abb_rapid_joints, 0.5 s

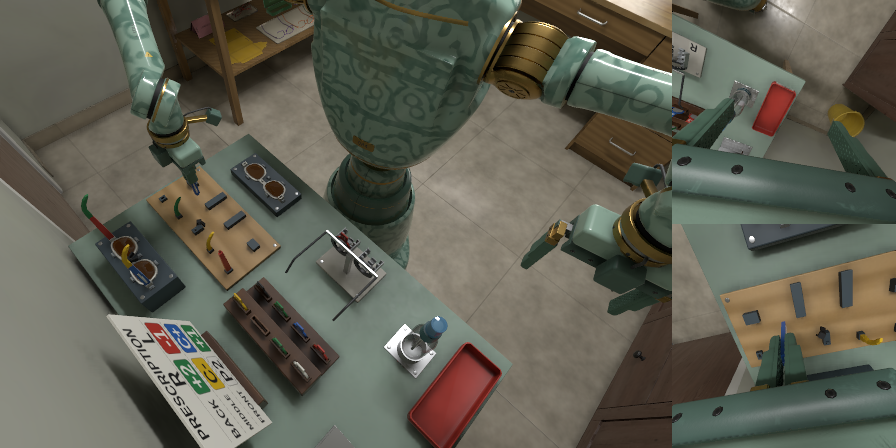R joints 110 51 -115 109 -113 86 -136, 467 -255 107, 1 0 -100, 23 97 0, 4. L joints 152 77 -125 106 155 -132 77, 398 434 310, 0 0 -100, 0 100 0, 110. Torso joints 311. Base. Camera 736 235 759, -45 -22 -86, -53 85 6
T_ROB_R: MoveAbsJ [109.9,50.7,-115.2,108.7,-113.4,85.9,-135.8], vmax, fine, tool0;
T_ROB_R: g_MoveTo 4.4;
T_ROB_L: MoveAbsJ [152.5,76.6,-124.6,106.3,154.6,-132.2,76.6], vmax, fine, tool0;
T_ROB_L: g_MoveTo 110.0;
Set_torso [310.6];
Set_base [0.0,0.0,0.0];

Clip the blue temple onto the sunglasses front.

T_ROB_R: MoveAbsJ [107.1,39.8,-110.8,121.6,-117.7,87.4,-111.7], vmax, fine, tool0;
T_ROB_R: g_MoveTo 0.4;
Set_base [0.0,0.1,0.0];
